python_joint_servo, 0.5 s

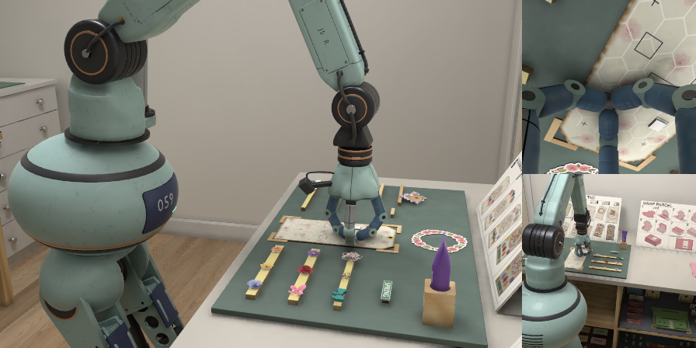R joints 2 44 107 0 23 -93, 466 -19 13, 0 0 -100, -1 100 0, 9, tips 0 -11 132, 11 5 132, -13 7 132. Torso joints 303. Base. Camera 588 -985 446, -28 91 -30, 96 28 -2
arm.servo_j([0.038, 0.760, 1.871, 0.007, 0.406, -1.622])
arm.gripper.move(0.009)
arm.move_thumb(0.000, -0.011, 0.132)
arm.move_index(0.011, 0.005, 0.132)
arm.move_middle(-0.013, 0.007, 0.132)
torso.move(0.303)
base.move(0.000, 0.000, 0.000)

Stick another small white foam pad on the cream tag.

arm.servo_j([0.039, 0.761, 1.869, 0.008, 0.407, -1.624])
arm.gripper.move(0.005)
arm.move_thumb(0.000, -0.010, 0.132)
arm.move_index(0.010, 0.005, 0.131)
arm.move_middle(-0.012, 0.006, 0.131)
